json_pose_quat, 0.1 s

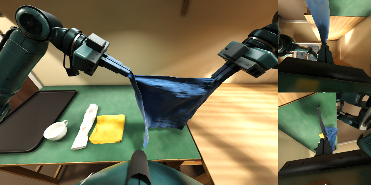R 373 -235 1133, 0 48 -88, -100 1 1, 2. L 378 42 1174, 1 -84 -54, 98 -9 16, 2. Base. Head 0 40. Camera 114 0 1311, 77 0 -64, 0 -100 0
{"right": {"position": [0.373, -0.235, 1.133], "rotation": [0.175, -0.680, 0.690, 0.177], "gripper": 0.002}, "left": {"position": [0.378, 0.042, 1.174], "rotation": [0.372, 0.674, 0.562, -0.303], "gripper": 0.002}, "base": [0.000, 0.000, 0.000], "head": [0.000, 0.697]}

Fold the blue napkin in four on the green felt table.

{"right": {"position": [0.361, -0.235, 1.149], "rotation": [0.139, -0.697, 0.688, 0.144], "gripper": 0.004}, "left": {"position": [0.366, 0.044, 1.167], "rotation": [0.346, 0.655, 0.597, -0.309], "gripper": 0.000}}
